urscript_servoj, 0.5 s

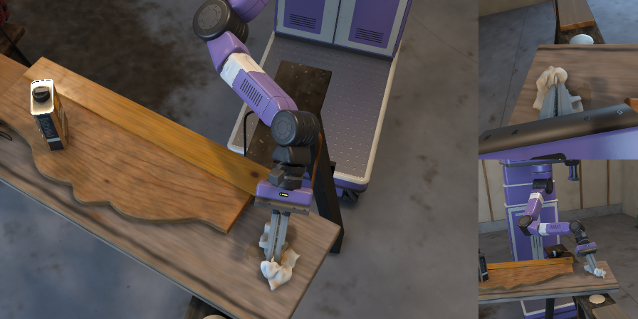R joints 40 59 -85 93 -157 63 51, 1023 77 817, 74 7 -67, 10 -99 0, 3. Torso joints 352. Camera 1563 177 1959, -54 -17 -83, -30 95 0
servoj([0.6940, 1.0253, -1.4798, 1.6207, -2.7403, 1.0932, 0.8944])
rq_move(248)
set_torso([0.352])

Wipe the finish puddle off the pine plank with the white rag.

servoj([0.7839, 1.0081, -1.5042, 1.6855, -2.7285, 1.0926, 0.8608])
rq_move(243)
